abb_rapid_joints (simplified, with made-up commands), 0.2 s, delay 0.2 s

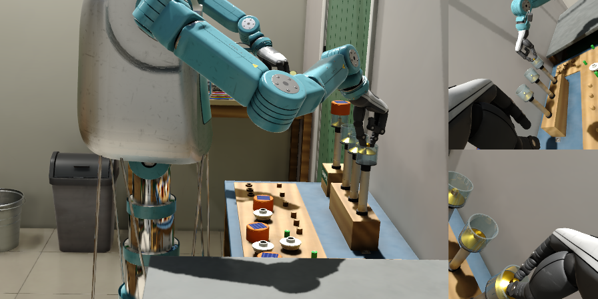R joints 57 31 -61 102 39 -73 37, 520 -96 1015, 0 0 -100, 92 39 0, 0, tips 17 36 125, 16 57 126, 7 45 63. L joints 28 101 -51 130 126 -18 -54, 343 293 1064, 17 -20 -97, -60 76 -26, 6, tips 15 -32 124, 16 -62 126, 6 -43 74. Torso joints 411. Base. Camera 133 -1652 1404, 3 97 -26, 100 -2 3
T_ROB_R: MoveAbsJ [56.9,31.1,-61.0,101.8,39.0,-72.6,37.2], v10, fine, tool0;
T_ROB_R: g_MoveTo 0.4;
T_ROB_R: Set_thumb [17.3,35.7,124.5];
T_ROB_R: Set_index [15.8,57.4,126.0];
T_ROB_R: Set_middle [6.5,44.7,62.9];
T_ROB_L: MoveAbsJ [28.0,101.3,-51.1,130.4,125.7,-17.7,-53.9], v10, fine, tool0;
T_ROB_L: g_MoveTo 5.6;
T_ROB_L: Set_thumb [15.2,-32.0,124.3];
T_ROB_L: Set_index [15.7,-61.8,125.7];
T_ROB_L: Set_middle [5.8,-43.3,73.9];
Set_torso [411.3];
Set_base [0.0,0.0,0.0];

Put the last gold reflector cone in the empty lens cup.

T_ROB_R: MoveAbsJ [56.8,31.1,-61.1,101.8,38.9,-72.5,37.2], v10, fine, tool0;
T_ROB_R: g_MoveTo 4.9;
T_ROB_R: Set_thumb [17.4,32.9,124.6];
T_ROB_R: Set_index [15.1,59.8,125.9];
T_ROB_R: Set_middle [6.5,44.8,62.9];
T_ROB_L: g_MoveTo 5.8;
T_ROB_L: Set_thumb [15.2,-31.8,124.4];
T_ROB_L: Set_index [15.6,-61.8,125.7];
T_ROB_L: Set_middle [5.7,-43.3,74.0];
